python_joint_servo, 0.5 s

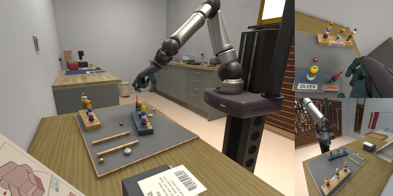R joints 63 23 71 119 -71 34 83, 511 -32 136, 5 10 -99, 90 -45 0, 23, tips 17 20 106, 16 74 108, 6 44 74, -10 40 65, -22 39 57. Torso joints 658. Base. Camera 704 667 334, -27 -92 -30, -96 29 -2
arm.servo_j([1.096, 0.401, 1.231, 2.076, -1.236, 0.592, 1.448])
arm.gripper.move(0.023)
arm.move_thumb(0.017, 0.020, 0.106)
arm.move_index(0.016, 0.074, 0.108)
arm.move_middle(0.006, 0.044, 0.074)
arm.move_ring(-0.010, 0.040, 0.065)
arm.move_little(-0.022, 0.039, 0.057)
torso.move(0.658)
base.move(0.000, 0.000, 0.000)

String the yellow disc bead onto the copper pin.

arm.servo_j([0.750, 0.456, 0.991, 2.148, -1.441, 0.835, 2.107])
arm.gripper.move(0.024)
arm.move_index(0.017, 0.074, 0.108)
arm.move_middle(0.007, 0.044, 0.073)
arm.move_ring(-0.010, 0.040, 0.066)
arm.move_little(-0.022, 0.039, 0.059)
